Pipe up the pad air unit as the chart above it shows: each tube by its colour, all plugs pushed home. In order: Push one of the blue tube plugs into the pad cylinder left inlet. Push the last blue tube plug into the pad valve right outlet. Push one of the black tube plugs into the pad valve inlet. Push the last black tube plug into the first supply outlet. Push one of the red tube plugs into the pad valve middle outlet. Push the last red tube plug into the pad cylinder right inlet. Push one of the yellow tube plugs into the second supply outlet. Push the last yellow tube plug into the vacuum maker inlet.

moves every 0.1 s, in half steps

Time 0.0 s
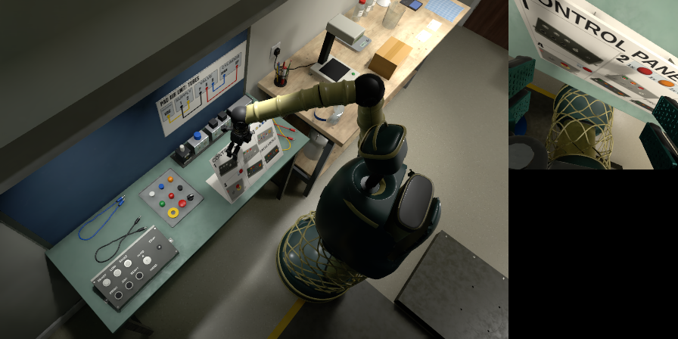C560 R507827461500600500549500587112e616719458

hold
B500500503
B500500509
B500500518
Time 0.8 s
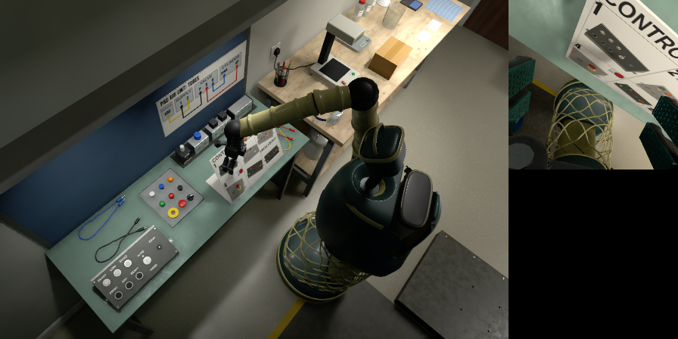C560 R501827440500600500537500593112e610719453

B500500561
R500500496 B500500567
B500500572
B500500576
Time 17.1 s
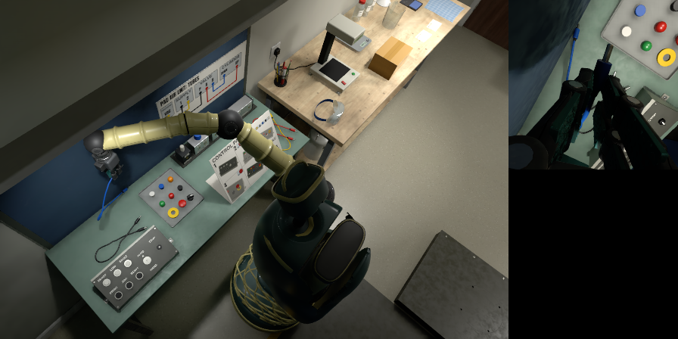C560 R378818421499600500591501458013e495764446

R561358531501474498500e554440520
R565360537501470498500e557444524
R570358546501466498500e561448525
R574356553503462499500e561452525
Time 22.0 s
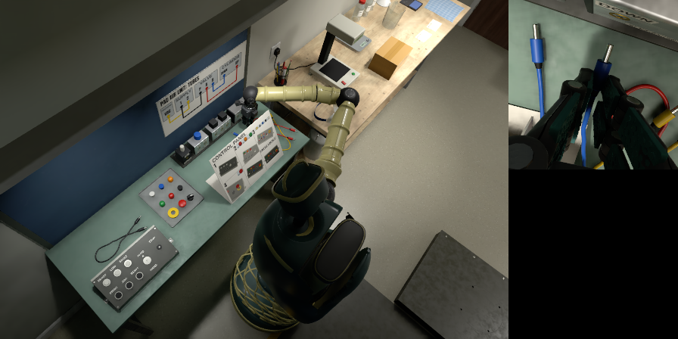C560 R520886542499600500566500575013e639814532

R499498497
hold
hold
hold
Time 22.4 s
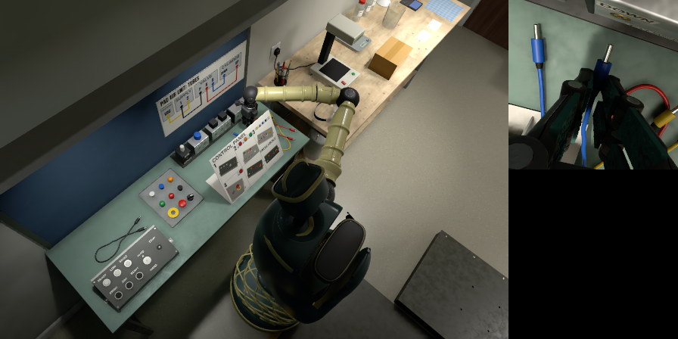C560 R520885542499600500566500575013e639814532

hold
hold
hold
hold
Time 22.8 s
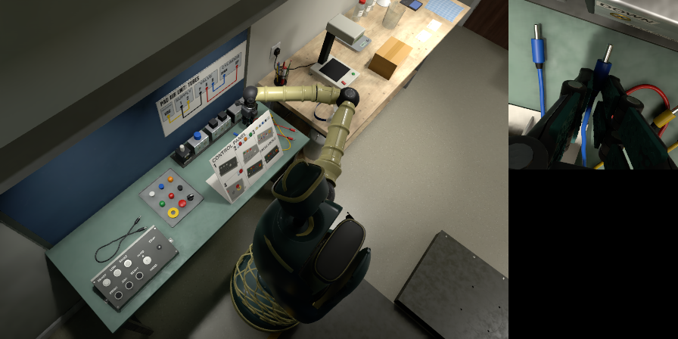C560 R520885542499600500566500575013e639814532

R498500499
R497502503
R494504504499502497500
R494504504
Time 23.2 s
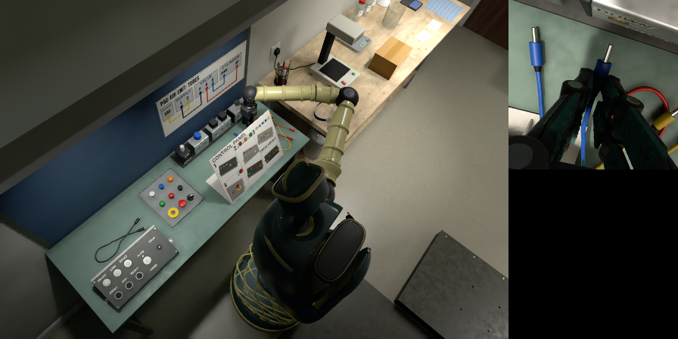C560 R519886543500600500566500575013e638814533

R494502504499500497500
R494500504
R494500504
R492500505
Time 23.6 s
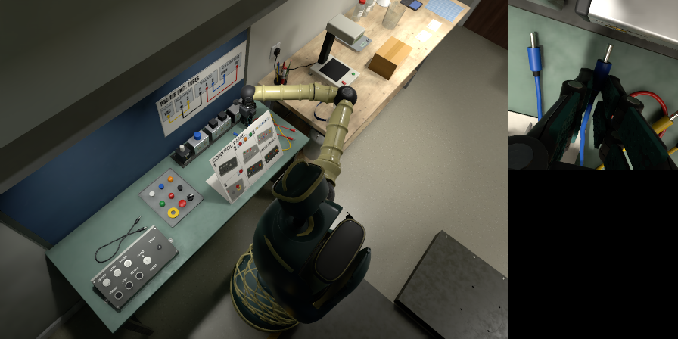C560 R518887544501600499566500575013e636813533

R492498505
R492498505
R492498505
R491500507
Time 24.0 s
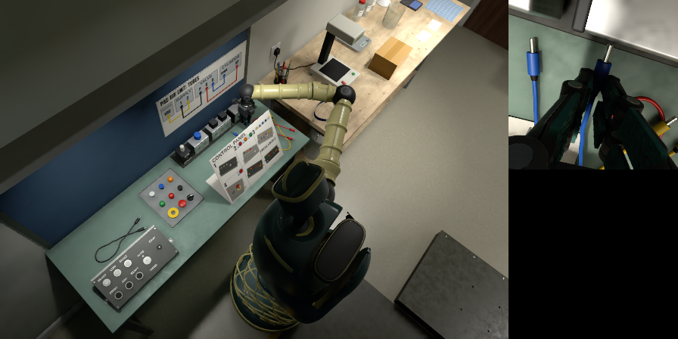C560 R516887546501600499566500575013e633812534

R491500507
R492498505
R492498505
R488500508
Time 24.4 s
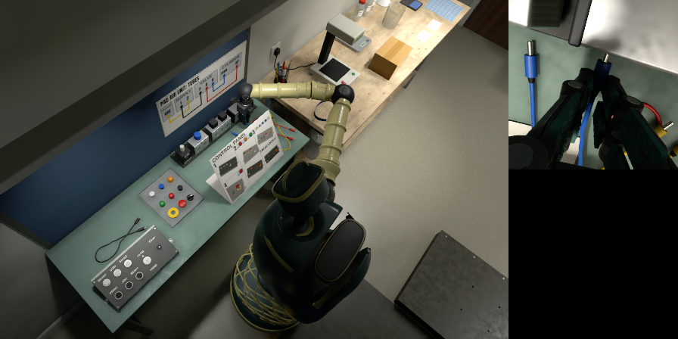C560 R514887547501600499566500575013e632811534

R488500508
R489500507
R491500507
R488500508
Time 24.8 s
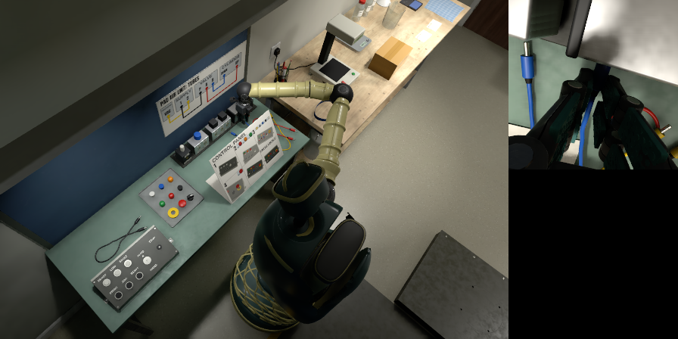C560 R513886548502600499566500575013e630810534

R487500512e492506504
R485500511e492506504
R485500511e489496502
R498500499502500501500e504502500
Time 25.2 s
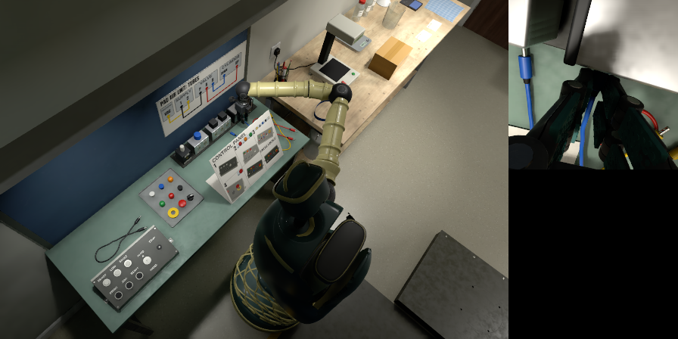C560 R512886549502600498566500575013e628810535

Re509504499
hold
hold
hold
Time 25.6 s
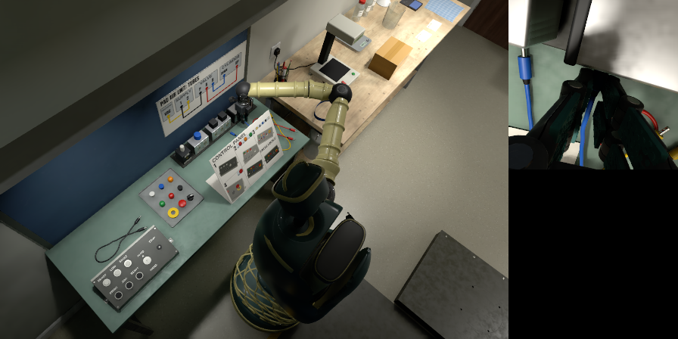C560 R512887549502600499566499575013e629811535

hold
R498500499499500502500
R499500497
hold
hold
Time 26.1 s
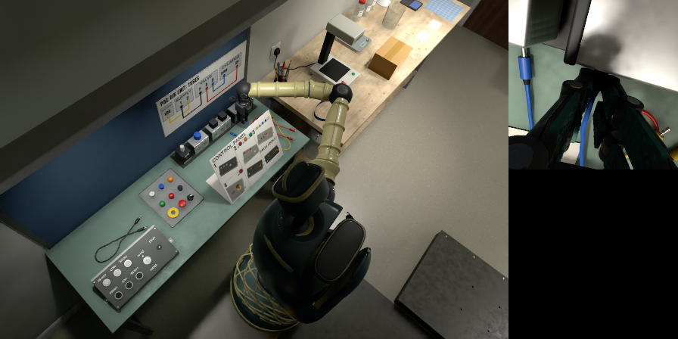C560 R512887549501600499567500575013e629811535

R501498498500498500530
hold
R499498497500500500500
R499500497
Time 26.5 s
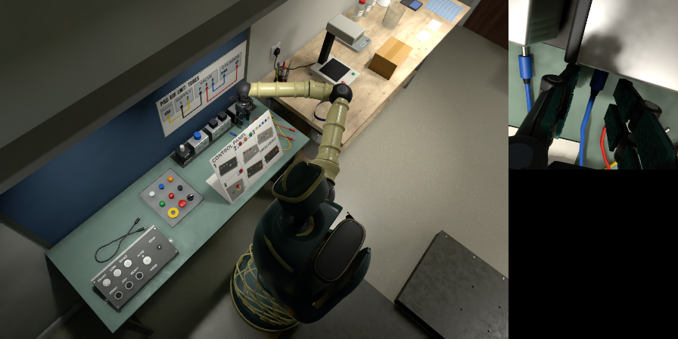C560 R512886549501600499566500575043e629811535

hold
hold
R501494498
R501490496
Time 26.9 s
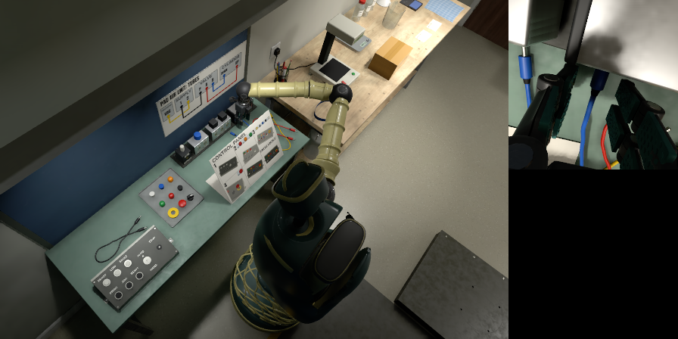C560 R512887549501600499566500575043e629811535

R500480489
R497466480500498500500
R487460465499492497500
R475468448496484494500
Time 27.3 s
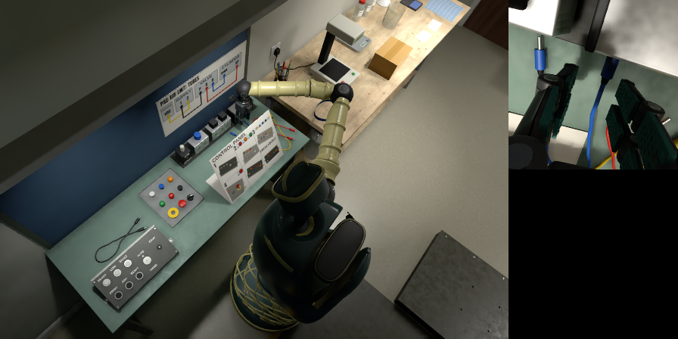C560 R512880545502600498564500577043e629808534

R464484442495480492500
R461502445493478491500e444480507
R469512456494482493500e450490507
R480512473497490497500e471494504
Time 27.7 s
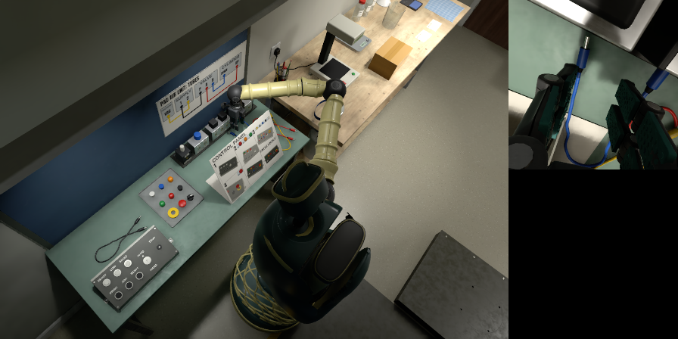C560 R505879534508600495553500585043e618804535

R490506488498496499500e482496502
R496502494500498500500e496500500
hold
hold
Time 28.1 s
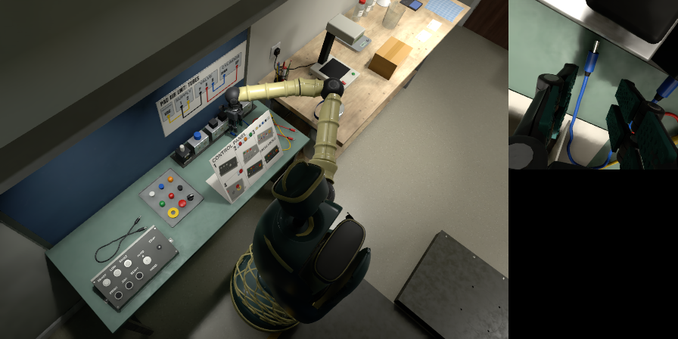C560 R503881532509599495551500586043e616803535

hold
R500510496500500500487
R501524492
R502542488
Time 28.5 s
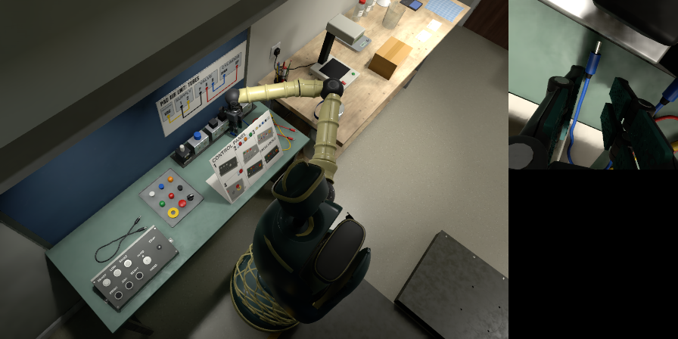C560 R503884531509599495551500586030e616804536

R504550489
R504550491501500503500e502520505
R503540493e502520505
R502524494
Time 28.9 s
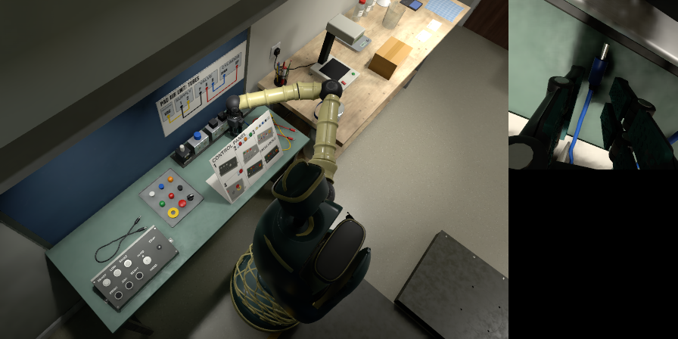C560 R504894529508600495550500586030e616807537

R501514498
hold
hold
hold
hold
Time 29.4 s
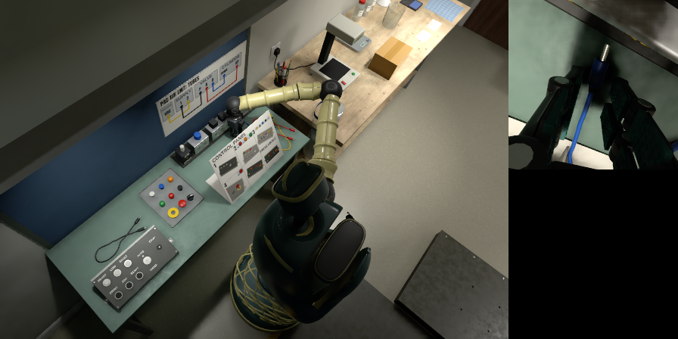C560 R504895529508600495550500586030e616808537

R501498498500500500470
hold
hold
hold
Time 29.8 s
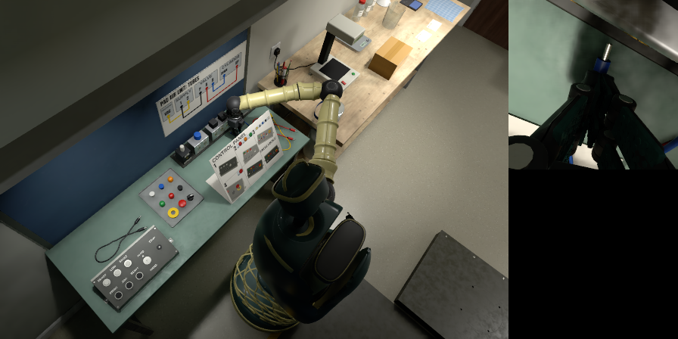C560 R504894529507600495550500586001e616807537

hold
hold
hold
R498500499500504500500
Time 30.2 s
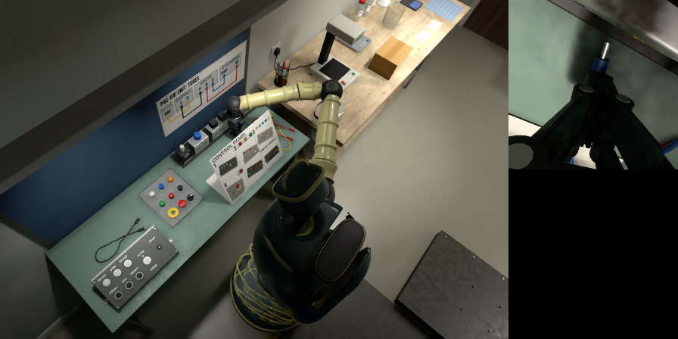C560 R504895529507600495550500586000e616808537

R499494497500506500500
R500484496500512500500
R500472494502518501500
R500504500500496500500
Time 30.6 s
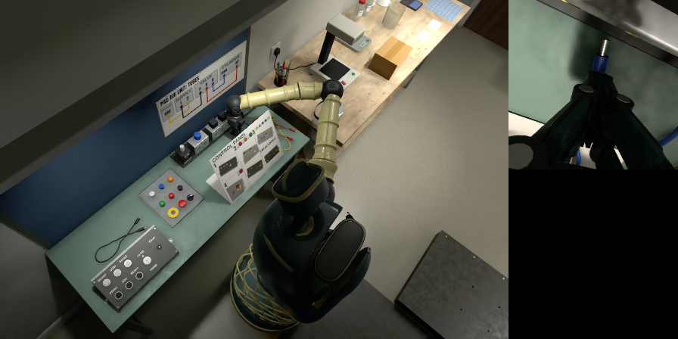C560 R504891529506600495558500582000e617806536

R499518502
hold
hold
hold
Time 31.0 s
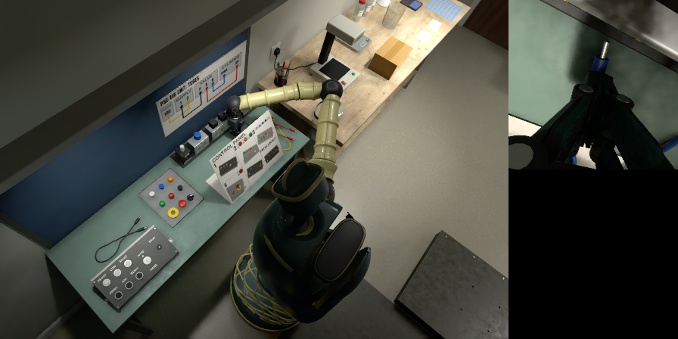C560 R504894529507600495553501585000e616807536

hold
Re493478495
Re487454489
Re482442485
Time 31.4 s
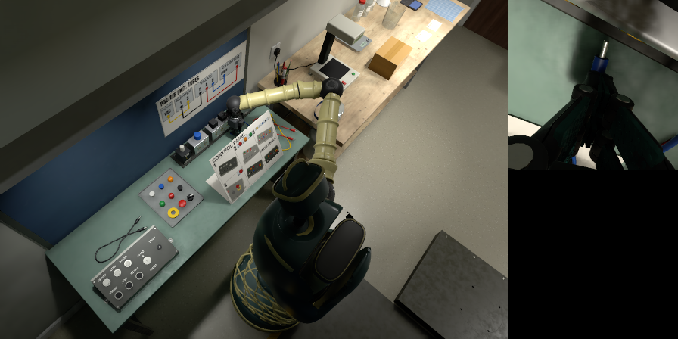C560 R504894529507600495553501585000e615802535

Re480442484
Re479440481
Re475440480
Re472438477
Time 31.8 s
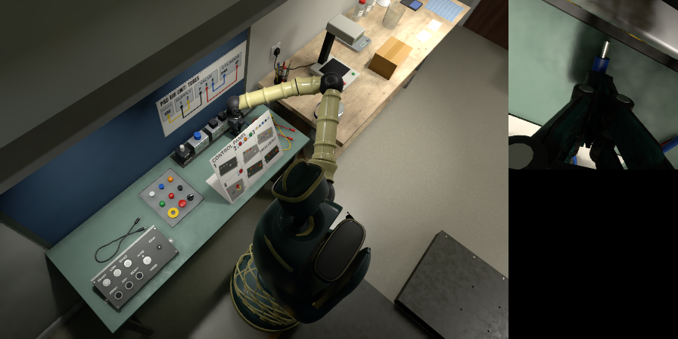C560 R504894529507600495553501585000e611790532

R499498497e469436475
Re467436473
Re464436470
Re463438469
